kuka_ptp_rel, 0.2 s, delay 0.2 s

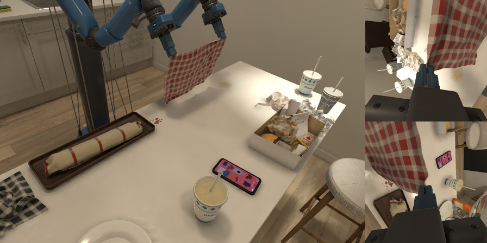R joints -24 28 111 -15 -103 -74, 625 -41 1214, 63 -1 -78, 78 -1 63, 2. L joints 8 24 118 6 -103 -95, 625 271 1215, 64 -1 -77, -77 0 -64, 3. Torso joints 809. Base. Camera 1194 -635 1560, -49 61 -63, 73 68 9

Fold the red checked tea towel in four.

R: PTP_REL {A1 0.02, A2 0.04, A3 -0.11, A4 0.02, A5 0.05, A6 0.01}
R: GRIP(3.6)
L: PTP_REL {A1 0.00, A2 0.03, A3 -0.11, A4 0.00, A5 0.05, A6 0.00}
L: GRIP(3.8)
